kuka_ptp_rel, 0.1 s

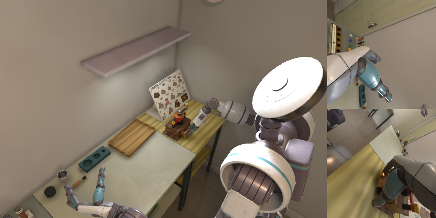R joints 14 46 -2 109 79 -72 -86, 558 -354 848, 39 0 -92, -1 100 -1, 73, tips 21 -5 153, 22 121 155, 9 54 93. L joints 15 20 48 134 49 -66 97, 540 542 1251, 88 -47 11, -47 -80 36, 119, tips 21 14 152, 30 -130 154, 6 -130 154. Torso joints 529. Base. Camera 38 754 2001, 46 -63 -63, -79 -62 4

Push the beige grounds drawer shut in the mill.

R: PTP_REL {A1 0.83, A2 -0.14, A3 -0.44, A4 -0.66, A5 -0.02, A6 -0.15, A7 -0.12}
